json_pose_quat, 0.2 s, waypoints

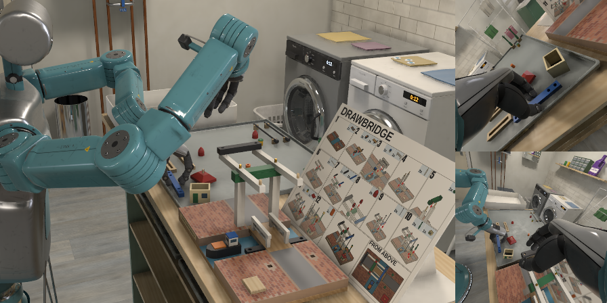R 507 -276 292, -27 27 -93, 71 71 0, 32, tips 15 23 124, 21 70 125, 4 70 125. L 483 -50 23, 0 0 -100, -100 3 0, 19, tips 16 -31 124, 21 -64 125, 4 -65 125. Base. Camera 117 -1331 673, 34 85 -39, 93 -37 1
{"right": {"position": [0.507, -0.276, 0.292], "rotation": [0.177, -0.375, -0.907, -0.075], "gripper": 0.032, "thumb": [0.015, 0.023, 0.124], "index": [0.021, 0.070, 0.125], "middle": [0.004, 0.070, 0.125]}, "left": {"position": [0.483, -0.050, 0.023], "rotation": [0.001, 0.695, -0.719, 0.000], "gripper": 0.019, "thumb": [0.016, -0.031, 0.124], "index": [0.021, -0.064, 0.125], "middle": [0.004, -0.065, 0.125]}, "base": [0.000, 0.000, 0.000]}

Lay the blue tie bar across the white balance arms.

{"right": {"thumb": [0.015, 0.024, 0.124]}, "left": {"position": [0.484, -0.050, 0.020], "rotation": [0.001, 0.696, -0.719, -0.001], "gripper": 0.020, "thumb": [0.015, -0.029, 0.124]}}
